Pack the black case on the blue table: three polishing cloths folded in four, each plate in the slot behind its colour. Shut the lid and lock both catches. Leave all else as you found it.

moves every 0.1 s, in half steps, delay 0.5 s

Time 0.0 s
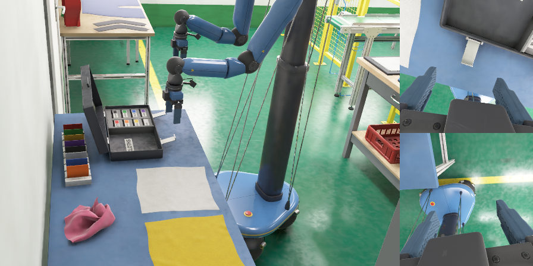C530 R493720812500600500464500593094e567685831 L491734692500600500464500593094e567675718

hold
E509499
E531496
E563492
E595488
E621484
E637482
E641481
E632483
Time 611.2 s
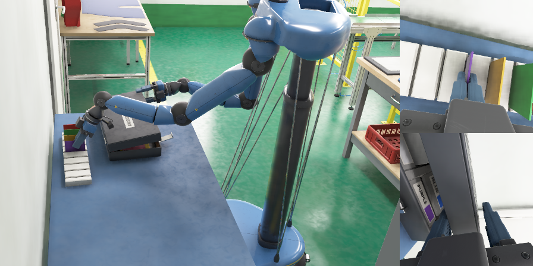C530 R446747762406521472480402494052e579741765 L393759663452586486473500596006e501714664

L520466485
L530466470500502500500
L535468455500504500500
L535476441500504500500
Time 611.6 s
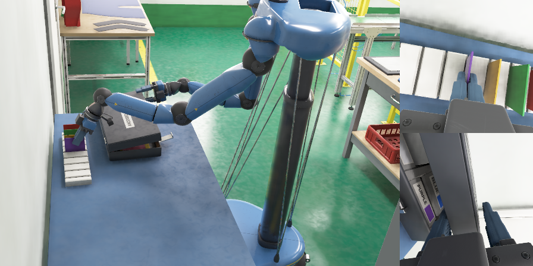C530 R446747762406521472480402494052e579741765 L393755663452586486473500596006e501713664

L534484433500506500500
L535488429500506500500
L535488429500506498500
R498494498500500498500 L534488431500506498500
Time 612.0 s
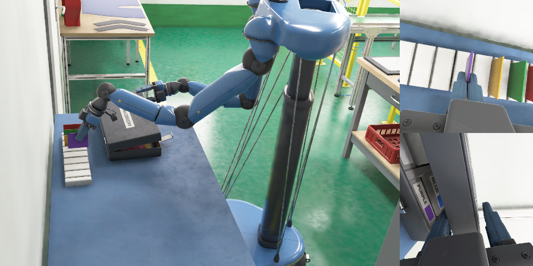C530 R446747762406521472480402494052e579741765 L398747659451586487474500597006e503716662

R496490499499500496500 L532488433500506500500
R494482497501498494500 L527490446500506500500
R491476495505498489500 L521492461500504500500
R487468494506500485500 L518496482500504500500
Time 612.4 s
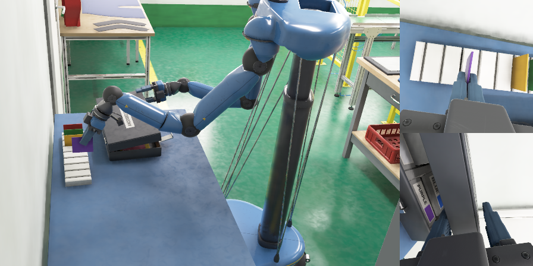C530 R446747762406521472480402494052e579741765 L406744644451586489478500598006e509721655

R481462494506500481500 L516498498500506500500
R477458493505500477500 L519498508500510500500
R473456491507500475500 L523498509500512500500
R468454490509500475500 L524500511500512500500
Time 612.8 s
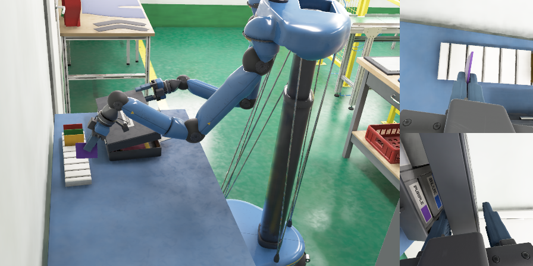C530 R445744762408526472476403492052e578741765 L413741630451587491483500598006e513724649

R466456490509500475500 L524498511500512500500
R464460488507500475500 L526500511500512498500
R462462489507500477500 L526500511500514498500
R458466487507500479500 L526500511500514500500
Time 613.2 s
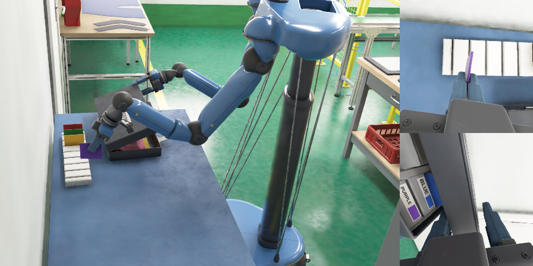C530 R442736761413541473461409488052e569741766 L417741630450586494489500599006e516725648

R456466485506502481500 L526500511500512500500
R456468485506500481500 L523498509500512500500
R456472485506500481500 L524498511500514500500
R452476486506500481500 L526498511500514500500
